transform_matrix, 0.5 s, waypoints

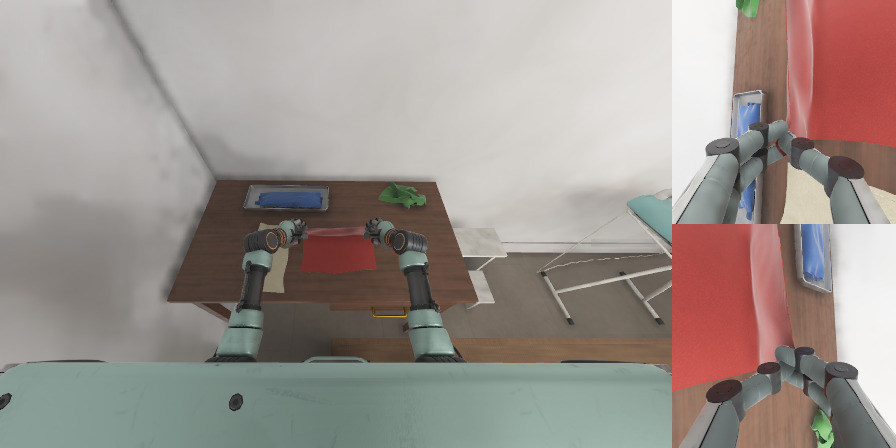R 588 -114 936, 66 30 -69, 72 0 69, 0, tips 0 1 143, 12 0 145, -12 7 146. L 585 142 936, 65 -33 -68, -72 0 -69, 0, tips 0 3 145, 12 -4 147, -12 -5 147. Base. Head 0 55. Camera 125 25 1630, 57 -1 -82, 0 -100 2
right matrix: -0.207 0.721 0.662 0.588 0.953 -0.004 0.303 -0.114 0.221 0.693 -0.686 0.936; gripper: 0.000; thumb: 0.000 0.001 0.143; index: 0.012 0.000 0.145; middle: -0.012 0.007 0.146
left matrix: -0.232 -0.722 0.652 0.585 -0.943 0.002 -0.333 0.142 0.239 -0.692 -0.681 0.936; gripper: 0.000; thumb: 0.000 0.003 0.145; index: 0.012 -0.004 0.147; middle: -0.012 -0.005 0.147
base: 0.000 0.000 0.000
head: 0.001 0.959

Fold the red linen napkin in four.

right matrix: -0.227 0.722 0.654 0.565 0.945 0.000 0.327 -0.116 0.236 0.692 -0.682 0.910; thumb: 0.000 0.012 0.136; index: 0.012 -0.009 0.141; middle: -0.012 -0.004 0.141
left matrix: -0.232 -0.722 0.652 0.560 -0.943 0.002 -0.333 0.140 0.239 -0.692 -0.681 0.910; thumb: 0.000 -0.012 0.137; index: 0.012 0.009 0.140; middle: -0.012 0.007 0.141
head: 0.002 0.959
